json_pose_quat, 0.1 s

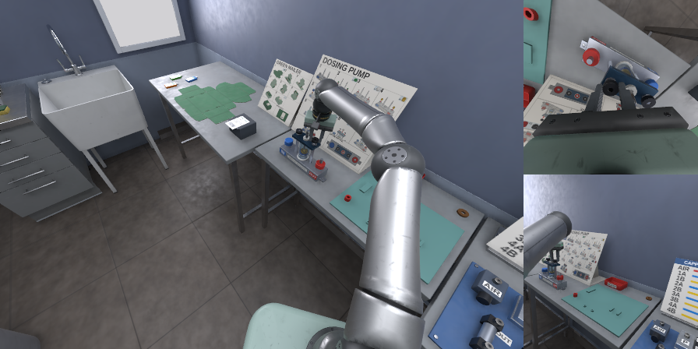R 751 124 176, 14 -1 -99, 9 100 0, 28. Base. Camera 9 169 730, 65 17 -74, 25 -97 0
{"arm": {"position": [0.751, 0.124, 0.176], "rotation": [0.070, 0.043, 0.997, -0.003], "gripper": 0.028}, "base": [0.000, 0.000, 0.000]}

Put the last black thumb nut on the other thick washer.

{"arm": {"position": [0.751, 0.124, 0.174], "rotation": [0.071, 0.043, 0.997, -0.002], "gripper": 0.024}}
